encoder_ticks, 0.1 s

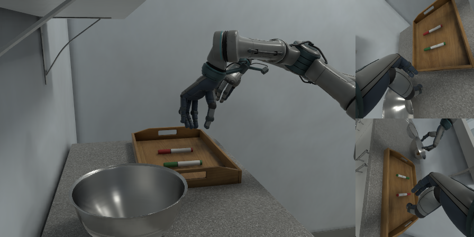R joints 103 18 99 76 -56 -71 -22, 590 109 215, 41 6 -91, -6 100 4, 32, tips 15 24 122, 21 71 123, 4 71 123, -12 71 119, -28 73 108. L joints 123 -18 -86 93 -128 102 58, 485 472 213, -16 21 -96, -96 18 20, 30, tips 15 -25 121, 21 -70 123, 4 -71 123, -12 -72 120, -27 -73 108. Torso joints 785. Camera 62 1227 455, 53 -81 -25, -84 -55 0
3222,2258,3174,2915,1410,1238,1795,32,15,24,122,21,71,123,4,71,123,-12,71,119,-28,73,108,3443,1841,1067,3111,593,3206,2706,30,15,-25,121,21,-70,123,4,-71,123,-12,-72,120,-27,-73,108,785

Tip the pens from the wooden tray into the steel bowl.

3158,2233,3207,2853,1418,1224,1626,32,15,24,122,21,71,123,4,71,123,-12,72,119,-28,74,108,3419,1853,1104,3083,611,3187,2656,32,15,-24,122,21,-71,123,4,-72,123,-12,-71,120,-27,-73,108,786
